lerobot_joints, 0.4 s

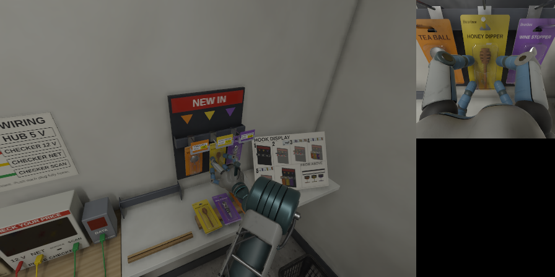R joints -63 99 44 112 -78 -28 72, 686 121 219, 91 41 2, 31 -64 -71, 67, tips 0 -44 156, 42 0 157, 0 42 157, -44 0 157. Torso joints 581. Base. Camera 31 164 728, 87 1 -50, 1 -100 0
{"j1.pos": -62.9, "j2.pos": 98.7, "j3.pos": 43.8, "j4.pos": 112.3, "j5.pos": -78.2, "j6.pos": -27.7, "j7.pos": 71.6, "grip.pos": 42, "thumb_x.pos": 0.0, "thumb_y.pos": -44.0, "thumb_z.pos": 156.4, "index_x.pos": 42.1, "index_y.pos": 0.0, "index_z.pos": 156.9, "middle_x.pos": 0.0, "middle_y.pos": 42.3, "middle_z.pos": 157.0, "ring_x.pos": -43.9, "ring_y.pos": 0.0, "ring_z.pos": 156.9, "t1.pos": 580.8, "forward.pos": 0.0, "left.pos": 0.0, "turn_left.pos": 0.0}

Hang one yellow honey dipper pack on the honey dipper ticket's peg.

{"j1.pos": -67.3, "j2.pos": 99.2, "j3.pos": 50.2, "j4.pos": 102.3, "j5.pos": -77.3, "j6.pos": -31.9, "j7.pos": 75.0, "grip.pos": 33, "thumb_x.pos": 0.0, "thumb_y.pos": -25.5, "thumb_z.pos": 151.0, "index_x.pos": 12.1, "index_y.pos": 2.0, "index_z.pos": 145.9, "middle_x.pos": -1.0, "middle_y.pos": 12.3, "middle_z.pos": 146.0, "ring_x.pos": -12.9, "ring_y.pos": 2.0, "ring_z.pos": 145.9, "t1.pos": 580.7, "forward.pos": 0.2, "left.pos": 0.0, "turn_left.pos": 0.0}
